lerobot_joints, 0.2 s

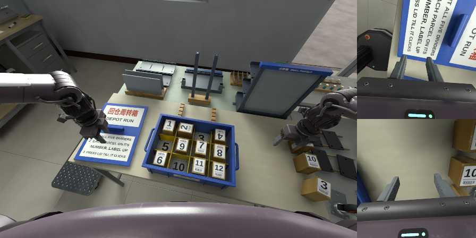R joints 101 78 -124 91 -67 2 -67, 412 -485 920, -1 0 -100, -18 -98 0, 72. L joints -53 128 27 110 -53 10 49, 433 323 963, 0 0 -100, 100 0 0, 40. Torso joints 812. Base. Head 0 54. Camera 128 -1 1513, 58 0 -81, 0 -100 0
{"right_j1.pos": 101.1, "right_j2.pos": 78.3, "right_j3.pos": -123.9, "right_j4.pos": 91.0, "right_j5.pos": -67.0, "right_j6.pos": 2.0, "right_j7.pos": -67.3, "right_grip.pos": 65, "left_j1.pos": -53.1, "left_j2.pos": 128.1, "left_j3.pos": 26.9, "left_j4.pos": 110.4, "left_j5.pos": -52.6, "left_j6.pos": 9.9, "left_j7.pos": 49.3, "left_grip.pos": 36, "t1.pos": 811.9, "forward.pos": 0.0, "left.pos": 0.0, "turn_left.pos": 0.0, "pan.pos": -0.1, "tilt.pos": 54.0}

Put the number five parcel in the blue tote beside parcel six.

{"right_j1.pos": 99.0, "right_j2.pos": 75.5, "right_j3.pos": -123.7, "right_j4.pos": 79.0, "right_j5.pos": -66.0, "right_j6.pos": 6.6, "right_j7.pos": -75.7, "right_grip.pos": 65, "left_j1.pos": -53.1, "left_j2.pos": 128.1, "left_j3.pos": 26.9, "left_j4.pos": 110.4, "left_j5.pos": -52.6, "left_j6.pos": 9.9, "left_j7.pos": 49.3, "left_grip.pos": 36, "t1.pos": 811.9, "forward.pos": 0.0, "left.pos": 0.0, "turn_left.pos": 0.0, "pan.pos": 0.0, "tilt.pos": 54.0}
